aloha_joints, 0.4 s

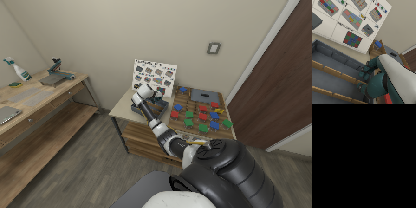R joints 31 13 79 -28 -93 67, 529 -439 107, 5 -8 -100, 22 -97 9, 13, tips 15 33 124, 24 61 125, 7 61 125, -10 40 66, -21 39 59. Torso joints 395. Base. Head -40 43. Camera 63 -56 661, 55 -46 -69, -64 -77 1
[0.536, 0.229, 1.383, -0.491, -1.623, 1.164, 0.14, 0.015, 0.033, 0.124, 0.024, 0.061, 0.125, 0.007, 0.061, 0.125, -0.010, 0.040, 0.066, -0.021, 0.039, 0.059, 0.395, 0.000, 0.000, 0.000, -0.690, 0.754]

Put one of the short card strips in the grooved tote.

[0.449, 0.432, 1.431, -0.356, -1.725, 1.404, 0.14, 0.015, 0.033, 0.124, 0.024, 0.061, 0.125, 0.006, 0.062, 0.126, -0.010, 0.040, 0.066, -0.021, 0.039, 0.059, 0.395, 0.000, 0.000, 0.001, -0.690, 0.754]
